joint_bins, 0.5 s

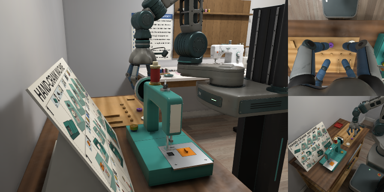R joints 42 -55 -5 138 0 47 -32, 420 -54 124, -1 0 -100, 71 71 0, 60, tips 0 -39 157, 39 0 158, 0 39 158, -40 0 157. Torso joints 581. Base. Camera 657 812 324, -26 -93 -26, -96 27 0

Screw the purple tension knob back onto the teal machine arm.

150 114 172 126 128 86 120 95 128 128 128 128 128 128 128 128 128 128 128 128 128 128 128 128
